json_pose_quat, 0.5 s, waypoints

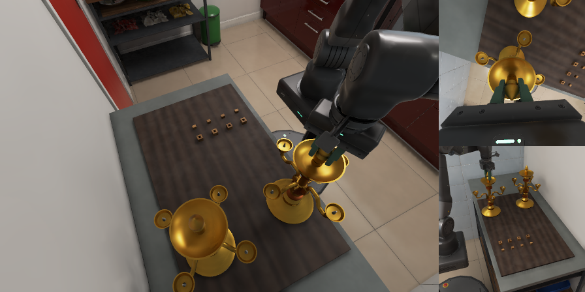R 408 347 1176, 0 0 -100, 45 -89 0, 27. Base. Camera 686 476 1581, -18 -51 -84, -92 40 -4
{"arm": {"position": [0.408, 0.347, 1.176], "rotation": [0.002, 0.973, 0.232, 0.001], "gripper": 0.027}, "base": [0.000, 0.000, 0.000]}

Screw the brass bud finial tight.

{"arm": {"position": [0.409, 0.345, 1.175], "rotation": [0.002, 0.986, -0.164, 0.000], "gripper": 0.000}}
